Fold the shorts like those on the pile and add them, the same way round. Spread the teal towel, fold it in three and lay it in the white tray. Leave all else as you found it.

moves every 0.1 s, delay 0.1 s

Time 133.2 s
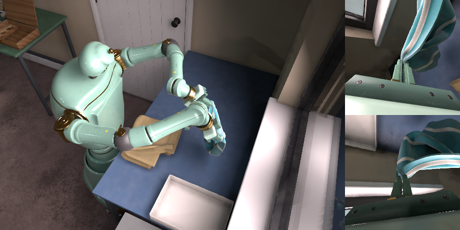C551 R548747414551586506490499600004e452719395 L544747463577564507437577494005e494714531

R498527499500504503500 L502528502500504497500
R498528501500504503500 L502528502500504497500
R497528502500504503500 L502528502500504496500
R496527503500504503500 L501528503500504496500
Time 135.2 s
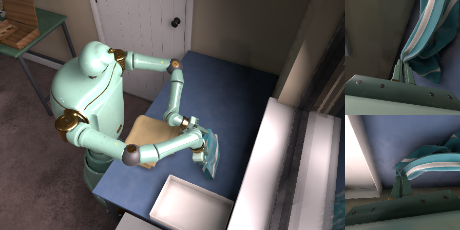C551 R537809419529596495517500598004e455747394 L545809467590541485459591507005e499752539

R493516502501502502500 L496516501500502498500
R494512501 L496513501500501498500
R496510502500501501500 L497510501500501498500
R497507501500501501500 L498506501500501499500
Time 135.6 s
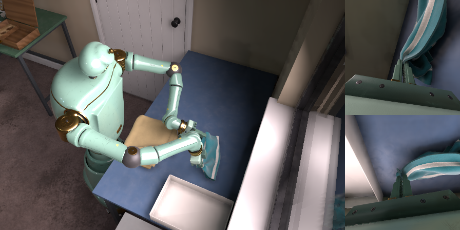C551 R534816420526596495520500598004e455751394 L544816467590539482462592508005e498757538

R498503501500501501500 L499503501
hold
R499500500
hold
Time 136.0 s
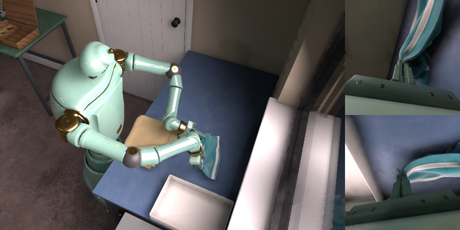C551 R533818420525597495521500598004e455752394 L543819467591538481463593508005e498759538

hold
L500498500500500500515
L501496500
L501496500
hold
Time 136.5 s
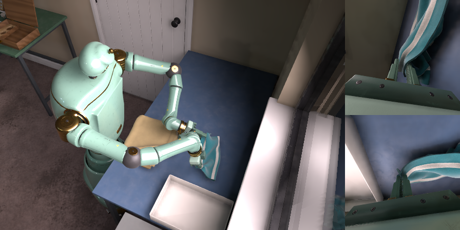C551 R533818420525597495521500598004e455752394 L544818467591538481463592508020e498758538

hold
hold
L498498501
L497497502
L496496502
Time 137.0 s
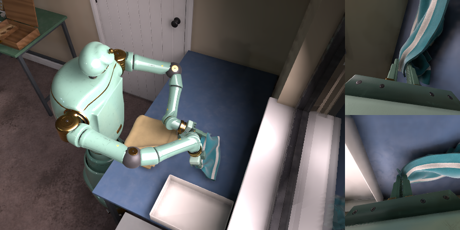C551 R533818420525597495521500598004e455752394 L544817467591538481463592508020e498758539

L497495502
L498495502
L499494502
L499493502e501493502
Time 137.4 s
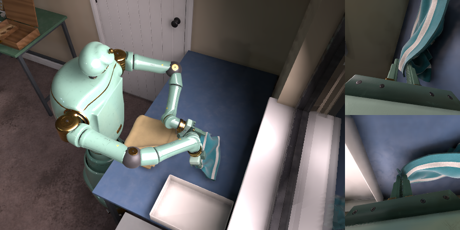C551 R533818420525597495521500598004e455752394 L542815468590538481463592508020e498757540

L500492502
L500493501
L500495501
hold
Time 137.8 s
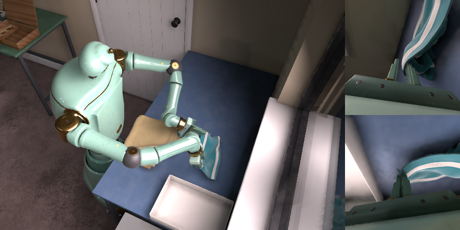C551 R533818420525597495521500598004e455752394 L543813469591538481463592508020e498755541

L499498500
hold
hold
L498502501500500500489
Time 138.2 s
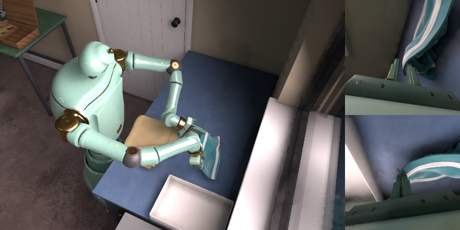C551 R533818420525597495521500598004e455752394 L543812469591538481463593508020e499755541

L497504501500500500480
L497503501
L498502500
L499501500
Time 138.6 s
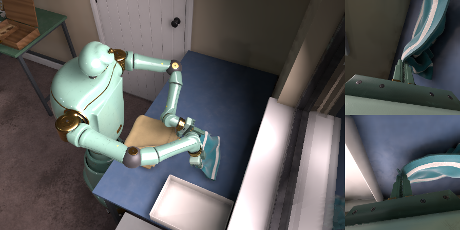C551 R533818420525597495521500598004e455752394 L542813469591538481463593508003e498756541

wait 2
R500498500 L500498500
R500496500 L500497500
R500492500 L500494500500500501500
R500489500500499499500 L500491500500499502500
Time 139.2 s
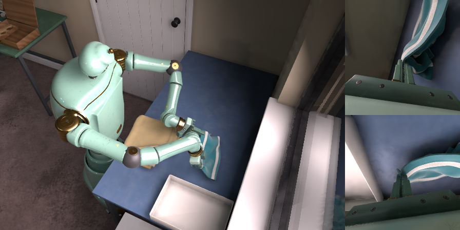C551 R533818420525597495521500598004e455751394 L542813469590538481463592508003e498756541

R500486499 L501488499500499503500
R500483499500499499500 L501486499501499503500
R501479498500499499500 L501483499501498504500e502484500
R501475498500498499500 L501480499501498505500
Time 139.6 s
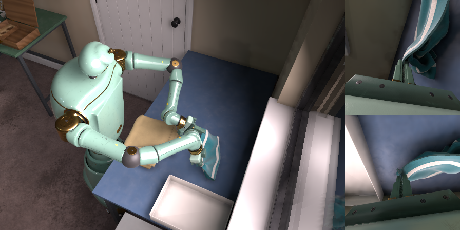C551 R534812420526596495519500598004e454748393 L542809469589542482459591508003e499752542

R502472499500498499500 L500477499501498506500
R502470498499498498500 L499475500501497506500
R503470498499497497500 L499473500501497506500
R503470498500496497500 L499473499501496505500
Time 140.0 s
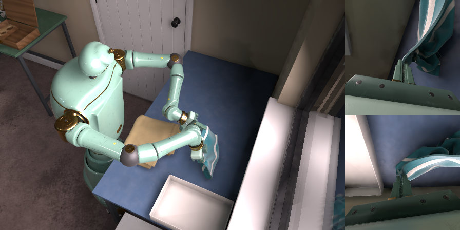C551 R535800419529596495516500599004e454742391 L542799468586549486452587507003e499745543

R503470498500496496500 L498472500501495504500e500479498
R504470498500496496500 L497471500500495505500e499478497
R504470498500496496500 L497471500500496505500e498479496
R504469498500496496500 L497470500501496505500e498480497
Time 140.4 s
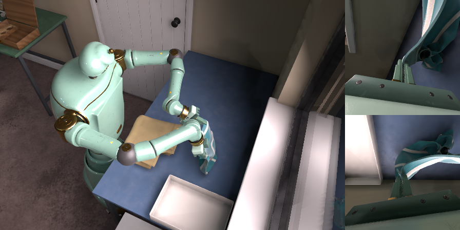C551 R536788418534594497510499599004e452735389 L542787468583555491445583505003e499736542

R504470498499495496500 L496471500501496504500e498482497
R504470498499495496500 L496470499500495504500e497481497
R504470498500496496500 L496470499500495505500e496480496
R504469499500496496500 L496469500501495505500e495478495
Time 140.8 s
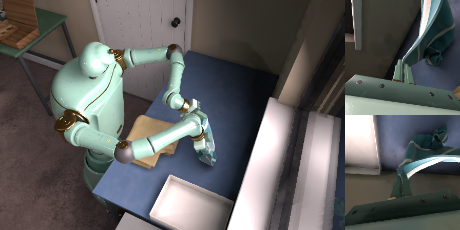C551 R539775417540592499503500600004e451730388 L540775468579561496439579502003e498728541

R503470499500495496500 L496470500501496504500
R503470499500495496500 L496471500500496504500
R503470498500496496500 L496470499500495503500
R503469499500496496500 L496469499500496502500
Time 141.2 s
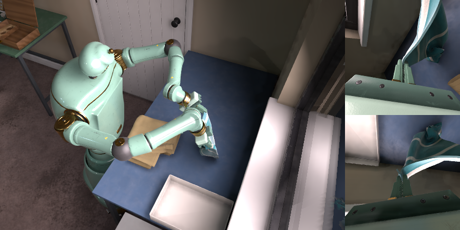C551 R540762416545589502497500600004e450724388 L539762468575566501434575498003e496719539

R503470499500496496500 L496470499500496501500
R503470499500496495500 L497470499500496501500
R503470499501496495500 L496470499500496501500
R503469499501496496500 L496470499500496501500
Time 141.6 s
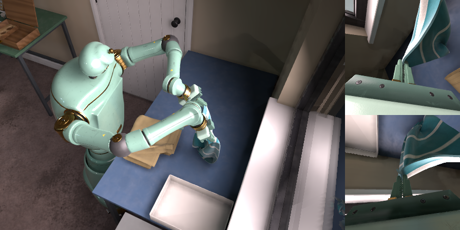C551 R542749416550586505491500600004e449719389 L537749467573568506432574494003e493711536

R502470499501496496500 L496470499500496500500
R502470499500496496500 L496470499500496500500
R502470499500496496500 L495470499500496501500
R502469499501496495500 L495470499500496501500
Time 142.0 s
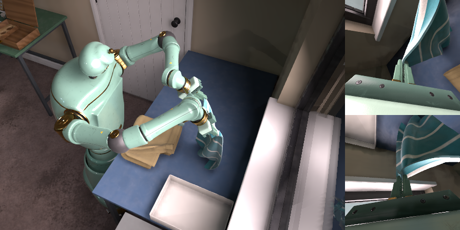C551 R543736415555583509485499599004e448714391 L536736467572569510432573490003e489703533

R502470500501496495500 L495470499499496501500
R503471499500497496500 L496470498499496500500
R502472500500497496500 L496472498500496500500
R501474500500497496500 L496474499500497500500
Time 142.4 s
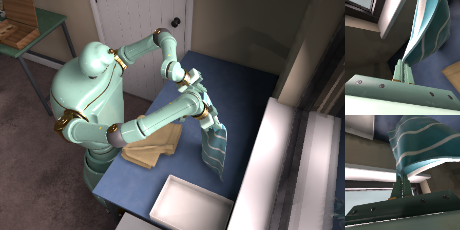C551 R544723415559580512480499598004e447709394 L534723466570570514432572486003e484697529

R501478499500497497500 L496478499500497500500
R501481500501497497500 L496482499
R501485500500498497500 L497485500500498500500
R501488500500499498500 L498488500
